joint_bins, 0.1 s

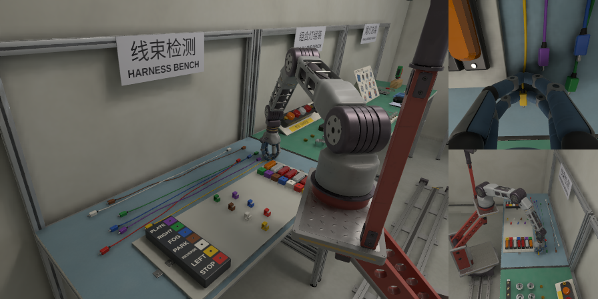R joints 60 71 73 -2 36 -37, 511 -582 815, -1 -2 -100, 93 -36 0, 0, tips 19 -3 146, 18 4 146, -18 11 145, -18 -12 145. Torso joints 566. Base. Camera 236 792 1527, 32 -84 -44, -93 -38 3

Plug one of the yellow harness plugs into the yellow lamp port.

128 128 128 128 128 128 0 128 128 128 128 128 128 128 128 128 128 128 129 128 128 128 128
